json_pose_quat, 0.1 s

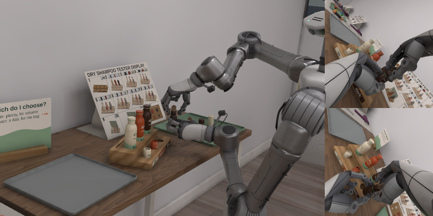R 600 -71 1000, 21 -21 -96, 85 52 8, 29, tips 15 28 134, 25 73 135, 7 74 136, -11 43 71. L 595 -69 957, 86 -50 -2, -50 -86 0, 20, tips 16 -32 134, 25 -68 136, 6 -68 135, -11 -47 60. Base. Camera -22 1462 1497, 39 -88 -28, -90 -42 7
{"right": {"position": [0.600, -0.071, 1.000], "rotation": [0.145, 0.490, 0.859, -0.039], "gripper": 0.029, "thumb": [0.015, 0.028, 0.134], "index": [0.025, 0.073, 0.135], "middle": [0.007, 0.074, 0.136], "ring": [-0.011, 0.043, 0.071]}, "left": {"position": [0.595, -0.069, 0.957], "rotation": [0.182, 0.689, -0.186, 0.676], "gripper": 0.020, "thumb": [0.016, -0.032, 0.134], "index": [0.025, -0.068, 0.136], "middle": [0.006, -0.068, 0.135], "ring": [-0.011, -0.047, 0.060]}, "base": [0.000, 0.000, 0.000]}

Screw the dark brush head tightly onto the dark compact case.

{"right": {"position": [0.600, -0.073, 1.000], "rotation": [0.145, 0.289, 0.946, -0.004], "thumb": [0.014, 0.028, 0.134], "index": [0.025, 0.074, 0.135], "ring": [-0.011, 0.044, 0.070]}, "left": {"position": [0.596, -0.069, 0.958], "rotation": [0.182, 0.689, -0.185, 0.676], "gripper": 0.005, "thumb": [0.016, -0.071, 0.116], "index": [0.022, -0.045, 0.127], "middle": [0.005, -0.049, 0.126], "ring": [-0.011, -0.046, 0.061]}}
